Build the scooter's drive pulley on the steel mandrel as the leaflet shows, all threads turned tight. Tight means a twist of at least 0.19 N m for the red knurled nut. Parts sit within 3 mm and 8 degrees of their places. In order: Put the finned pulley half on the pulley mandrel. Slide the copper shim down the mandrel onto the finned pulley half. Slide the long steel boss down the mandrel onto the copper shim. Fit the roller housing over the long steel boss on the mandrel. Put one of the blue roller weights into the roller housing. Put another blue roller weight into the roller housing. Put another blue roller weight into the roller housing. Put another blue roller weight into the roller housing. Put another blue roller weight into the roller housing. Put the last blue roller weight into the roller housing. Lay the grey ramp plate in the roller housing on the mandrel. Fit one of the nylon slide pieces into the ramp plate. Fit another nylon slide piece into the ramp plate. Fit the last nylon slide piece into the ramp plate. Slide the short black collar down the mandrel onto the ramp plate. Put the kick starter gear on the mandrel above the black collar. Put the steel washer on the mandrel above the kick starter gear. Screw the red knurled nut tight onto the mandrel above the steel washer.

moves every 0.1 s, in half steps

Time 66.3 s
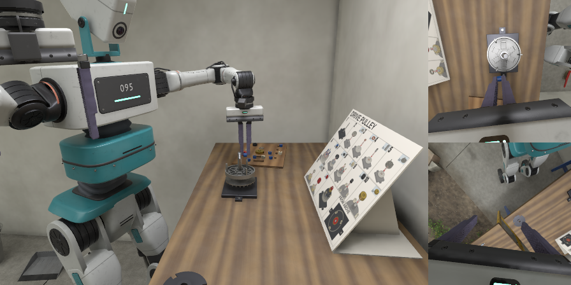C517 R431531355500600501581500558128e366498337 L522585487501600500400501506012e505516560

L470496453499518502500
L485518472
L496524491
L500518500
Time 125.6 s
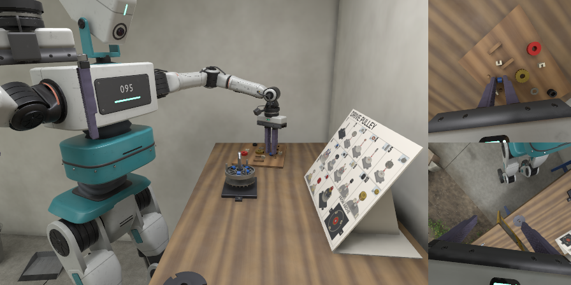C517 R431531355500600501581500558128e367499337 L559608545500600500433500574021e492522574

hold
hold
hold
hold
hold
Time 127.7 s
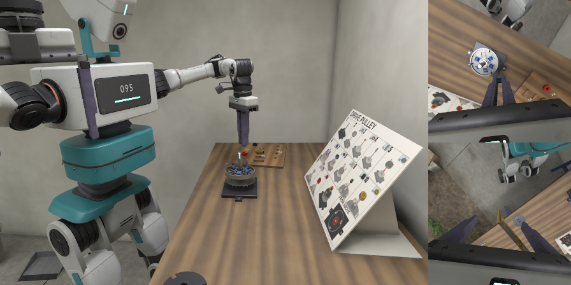C517 R431531355500600501581500558128e367499337 L521576486500600500459500591012e504509559

L445480415499512502500
L449510421499512502500
L464544447
L485570476e515518476
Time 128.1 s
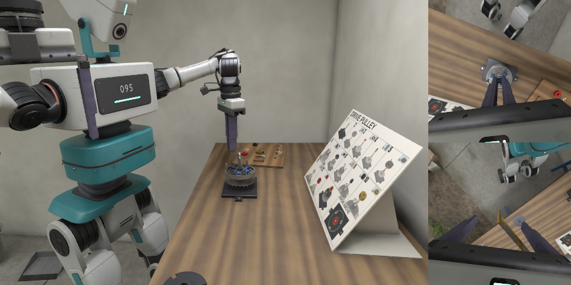C517 R431532355500600501581500558128e367499337 L510577470500600501466499594012e511505544

L497566496e506520497
L502544501498500499500
L500522500
hold
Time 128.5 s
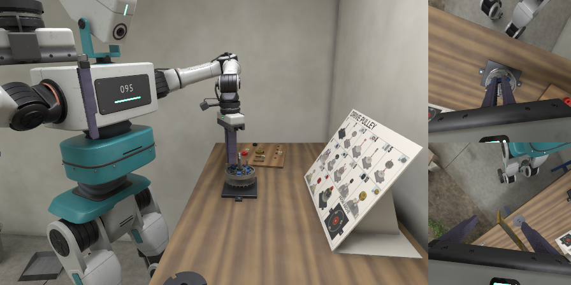C517 R431531355500600501581500558128e367499337 L510588469500600500466500594012e512508543

hold
L502508501
L500520500
L501526498500498500500
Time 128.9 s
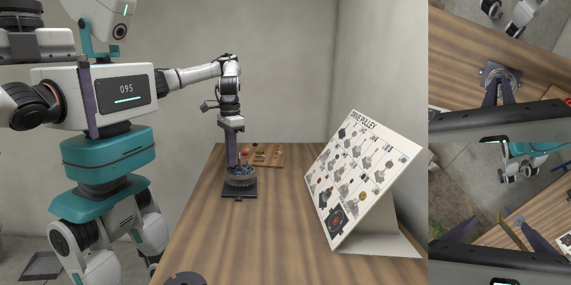C517 R431531355500600501581500558128e367499337 L510590469500600500466500594012e513509543

L501526498
L500524500
L500518500498500499510
L500508500500500500503
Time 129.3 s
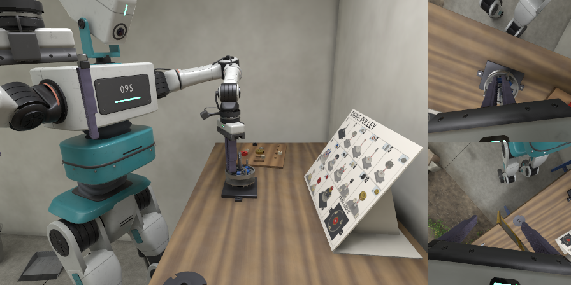C517 R431531355500600501581500558128e367499337 L510595469500600500465500594012e513511542

hold
hold
hold
hold
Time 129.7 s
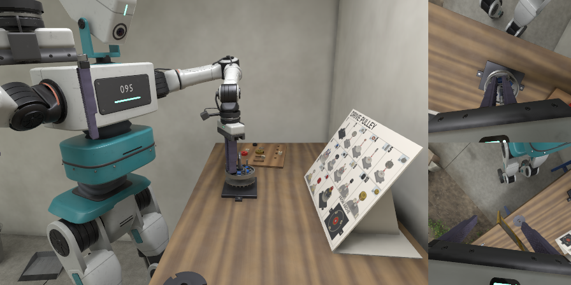C517 R431531355500600501581500558128e367499337 L510595469500600500465500594015e513511542

hold
hold
hold
R500512500 L500486500
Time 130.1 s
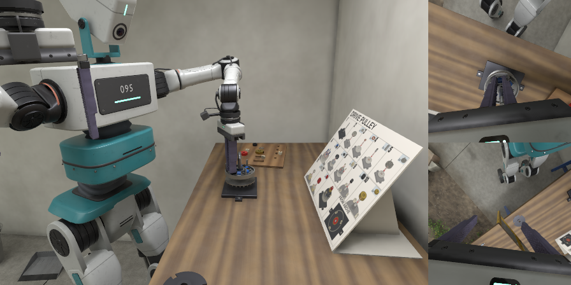C517 R431531355500600501581500558128e367499337 L510595469500600500465500594015e513511542

R500528500 L497474492500498500500
R501550498 L490476463498490504500
R501564498 L481486429497480505526e518484435
R499556497497500501500 L475500406496474507500e521490412
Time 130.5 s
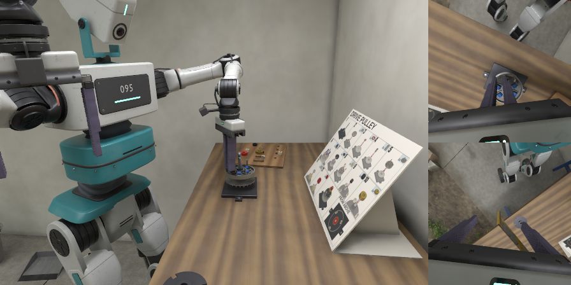C517 R431541355500600501582500558128e365503336 L507591461498600499458500591015e515509535

R498536499 L472510393495470509500e519502404
R499518502500500500500 L468516389493468510500e512510403
L468516389492468507500
L468516389492470507500
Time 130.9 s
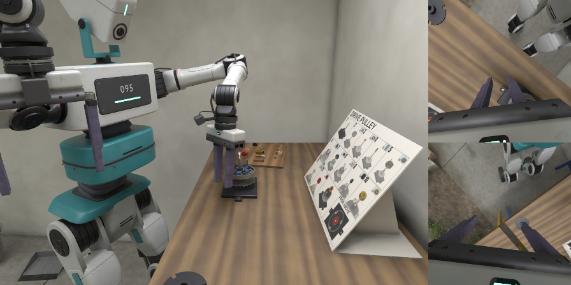C517 R431547355500600500582501558128e364506336 L502593440492600495440499580041e518510513

L469516387491470509500
L471518388492468507500
L471516388490468506500
L471516388488468505500e478514421
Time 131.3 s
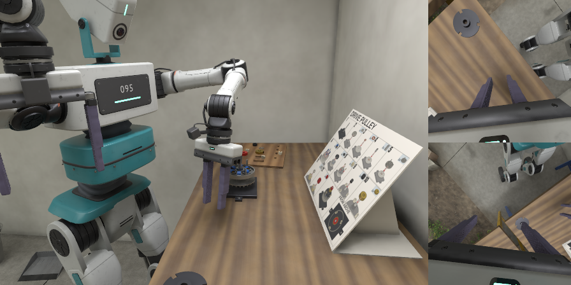C517 R431546355500600500582501558128e364506336 L494597412488598487421499562041e516515493

L471516388488468505500
L471516388489468503500
L471518388489468503500
L471516388489468503500
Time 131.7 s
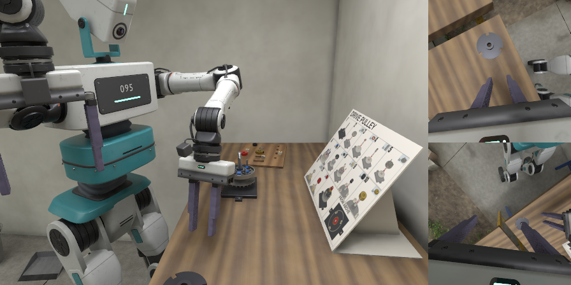C517 R431546355500600500582501558128e363505336 L488600390489597478410499543041e508519475

L472516390487470502500
L475514397488472501500
L479514410491474500500
L484510435491482500500
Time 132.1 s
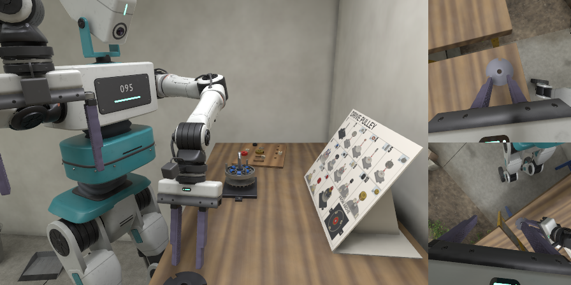C517 R431546355500600500582501558128e364505336 L480604365493595469402499520041e495524459

L492506460494488499500
L500502482
hold
L503500499
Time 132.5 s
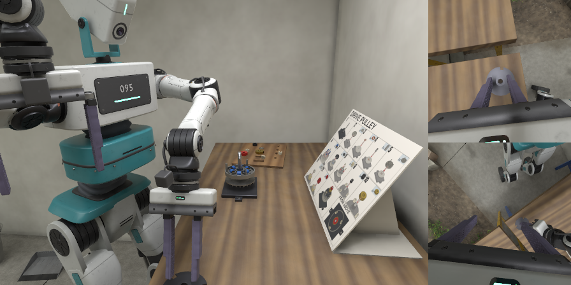C517 R431546355500600500581500558128e363505336 L479605360495594467401500515041e491526455

hold
hold
Le503512504
Le503526504
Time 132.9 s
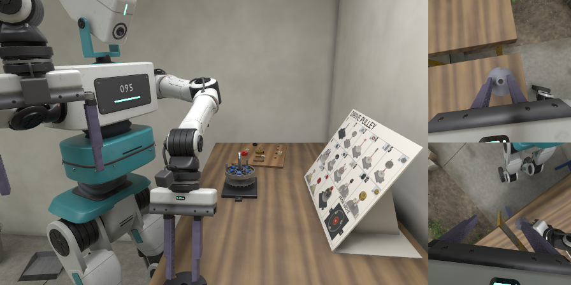C517 R431546355500600500582500558128e363506336 L479605360495594466401500515041e492527455

L500500500e502532505
Le500536504
L500506500
L500514500
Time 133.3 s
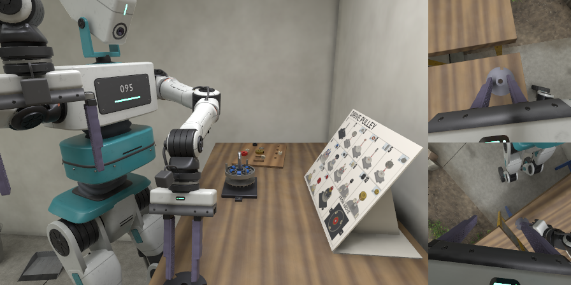C517 R431547355500600500582500558128e363505336 L479605360495594466401500515041e492533456

L500520500
L498524499
L500522500
L500520500500500500477
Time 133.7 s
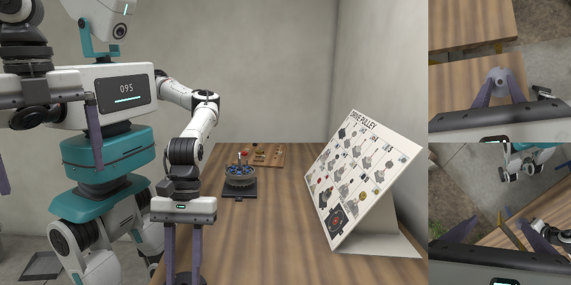C517 R431546355500600500582500558128e363505336 L479610360495594466401500515041e491536456

L500512500
hold
L500500500
hold
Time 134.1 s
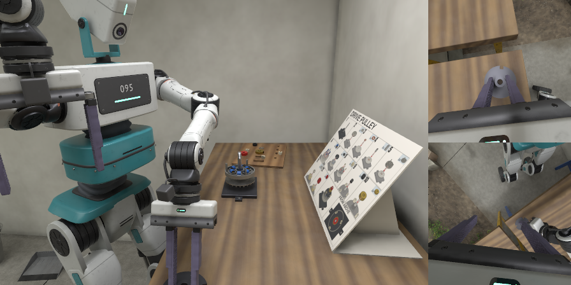C517 R431546355500600500582500558128e363505336 L479612360495594466401500515035e490537456

hold
hold
L500490500
L501476503
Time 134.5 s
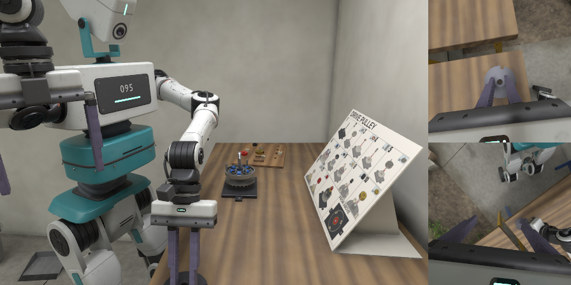C517 R431546355500600500582500558128e363505336 L479611360495594466401500515028e491536456

L508466527500494500500
L520462558500488500500
L531460584500484500500
L535462597501482503500
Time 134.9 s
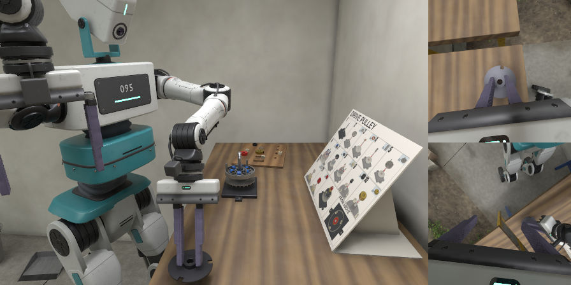C517 R431546355500600500581500558128e363505336 L483603371498594465400501507028e502530467

L536464604501480503500
L537464607502480501500
L537464607503480499500
L538464605502480501500
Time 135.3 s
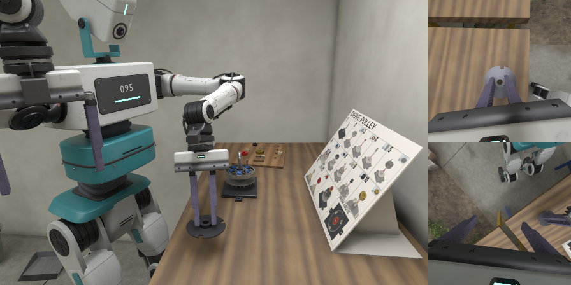C517 R431546355500600500582500558128e363505336 L491595394503594465400501492028e514524488

L538464605502480501500
L538464605502480501500
L538464605502480501500
L537466607502480501500
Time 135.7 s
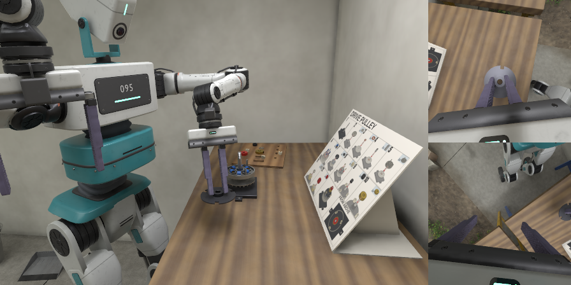C517 R431546355500600500582500558128e363505336 L499587417508594466403500477028e519520511

L537464607502478501500
L538464605502478501500
L538464605502480501500
L539464606502480501500
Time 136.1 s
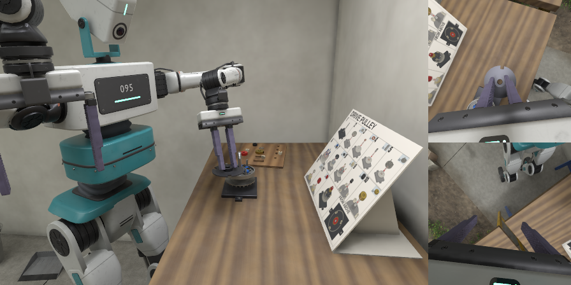C517 R431546355500600500582500558128e363505336 L507579440513594467408500462028e516517535

L539464606502480501500
L538464605502480501500e451490598
L534474599503480499500e448496590
L529488587503482499500e450504573
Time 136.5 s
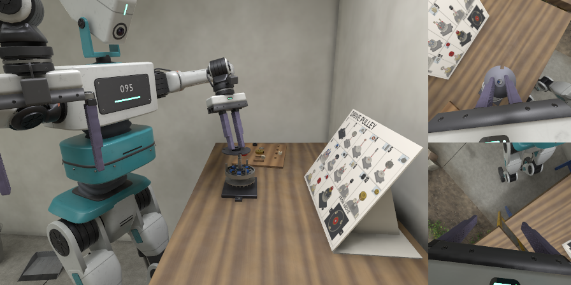C517 R431546355500600500582500558128e363506336 L515571463518594470415500448028e506516558

L521506559502490501500
L510522523502496501500
R501500498 L503522504
hold
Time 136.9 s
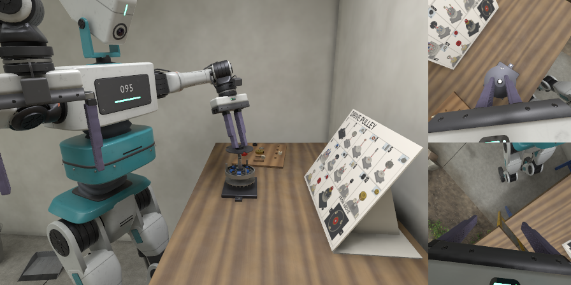C517 R431546355500600500582500558128e364506336 L518574471519594472417500444028e501518564

R500500500 L500500500
hold
hold
L500506500500496500500
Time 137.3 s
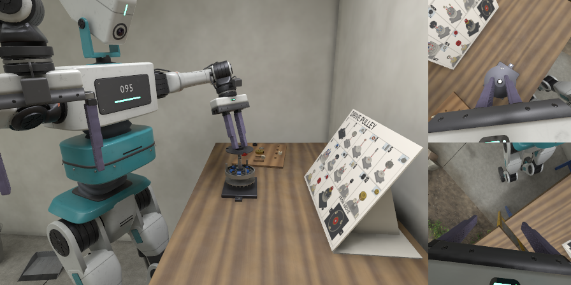C517 R431546355500600500582500558128e364505336 L518575471519594472417500444028e501518564

L500514500499490502500
L500522500499492502500
L502528501
L502530501
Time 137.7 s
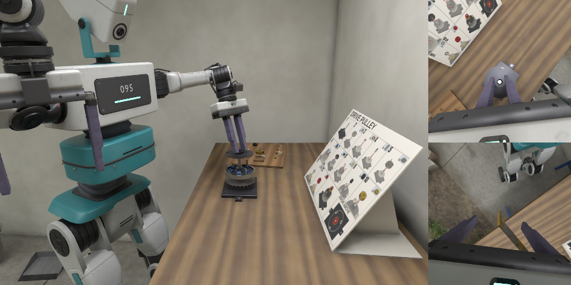C517 R431546355500600500582500558128e364505336 L518579471520594473420499440028e501519564

L500532500
L500532500
L500532500
L500530500
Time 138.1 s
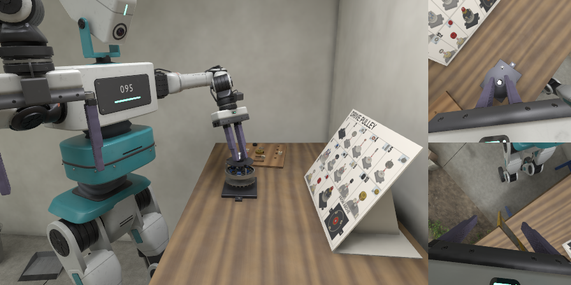C517 R431546355500600500581500558128e364505336 L518587471520594473420499440028e501522564

L500524500
L500514500
L500506500
hold
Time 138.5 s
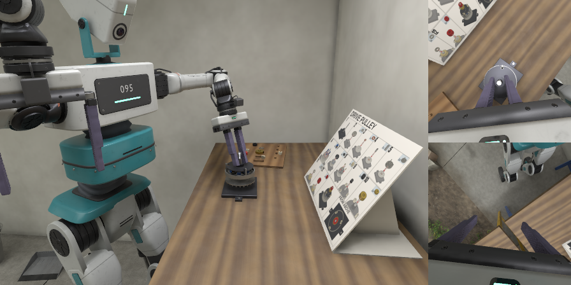C517 R431546355500600500582500558128e364505336 L518590471520594473420499440028e501523564

hold
L500502500499500497500
L500504500497502496510
L498504499496502498508
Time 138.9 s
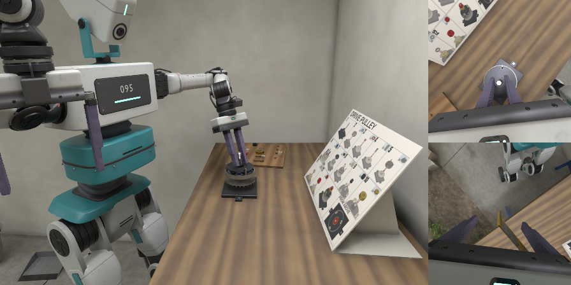C517 R431546355500600500582500558128e364505336 L518591471521594472420500440028e501523565

hold
L500500500
hold
hold
hold
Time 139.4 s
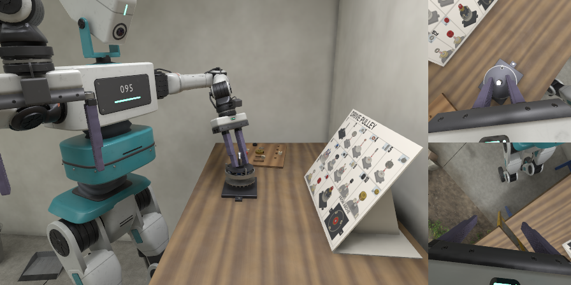C517 R431546355500600500582500558128e364505336 L518591471521593471420500441036e500523565

hold
L500488500
L500470500
L500444500
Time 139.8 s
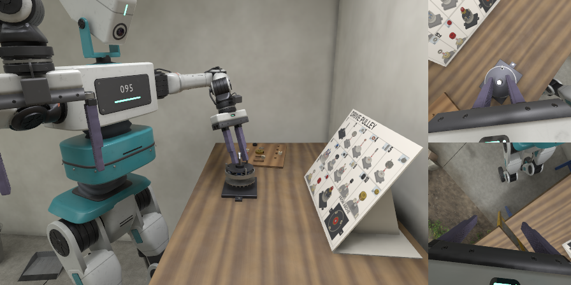C517 R431546355500600500582500558128e364505336 L518588471521593471420500440036e500522566

L503424504500502500500
L509420521504514502500
L521432542507528504500
L533480567511542506500
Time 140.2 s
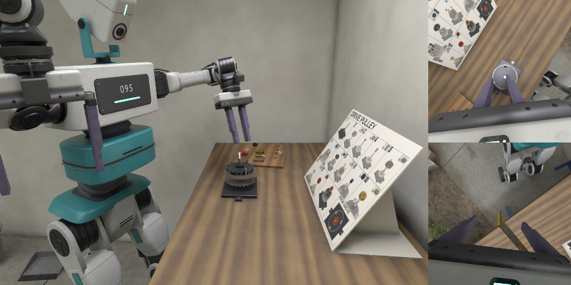C517 R431546355500600500582500558128e364505336 L520572476517594471414500450036e497519569

L540528584512552506488
L540550591513556505500
L542554592515558501500
L542554592516558499500
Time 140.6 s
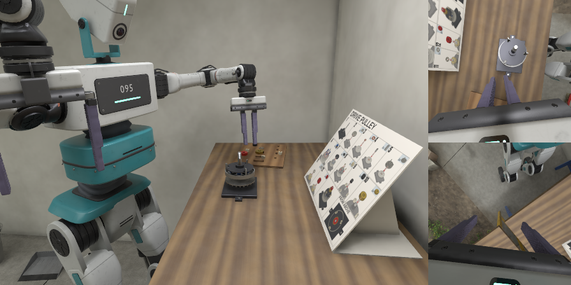C517 R431546355500600500582500558128e364506336 L531581497501597478400500494024e490522575

L540554591516558499500
L540554591515558497500
L543552590514558494500
L543552590514556494500
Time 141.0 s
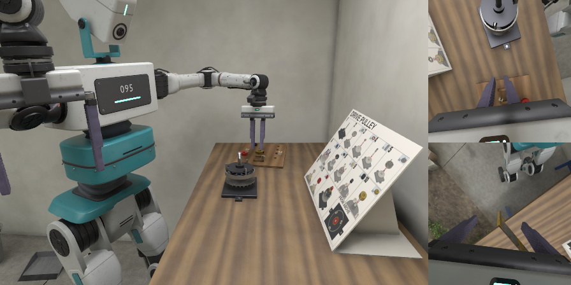C517 R431546355500600500582500558128e364506336 L539592515496599487405500532024e488523577

L541552589515556492500
L538548583514552491500
L533540571511546492500
L524528549507532495500
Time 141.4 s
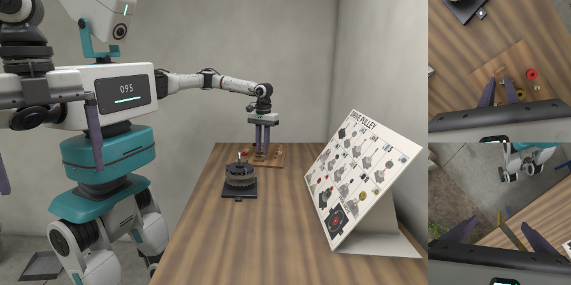C517 R431546355500600500582500558128e364506336 L547603535498600499427500568024e487524577

L515516528505520496500
L507506513502510496500
L502502505
hold
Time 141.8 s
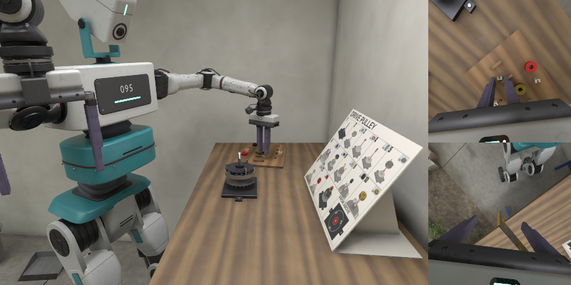C517 R431546355500600500582500558128e364505336 L549605537500600500431500572024e487524578

hold
L498508499
L498516499
L500518500
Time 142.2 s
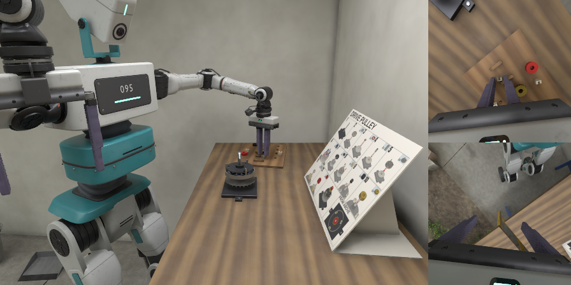C517 R431546355500600500582500558128e364505336 L549606537500600500431500572024e487524578

L500516500
L501510498
hold
hold
L500500500500500500483
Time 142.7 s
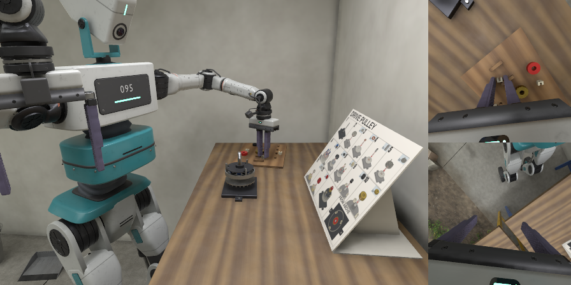C517 R431546355500600500582500558128e364505336 L549609537500600500431500572024e487525577

hold
hold
hold
L500498500
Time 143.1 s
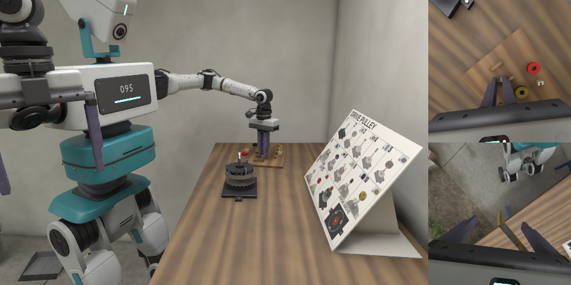C517 R431546355500600500582500558128e364505336 L549609537500600500431500572015e487525577

L498488499
L496476495500502500500
L483468476500512500500
L468464449500522500500
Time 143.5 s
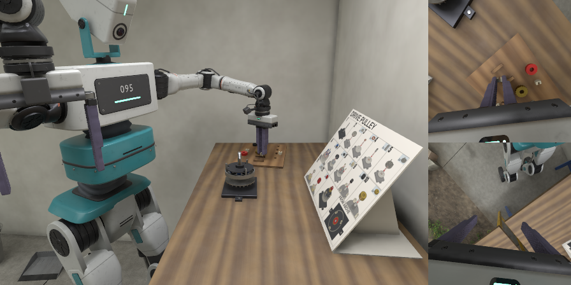C517 R431546355500600500582500558128e364505336 L547604535500600500434500575015e487524578

L454464429500528500500
L444468417499534502500
L442470413499538502500
L442470413499536502500
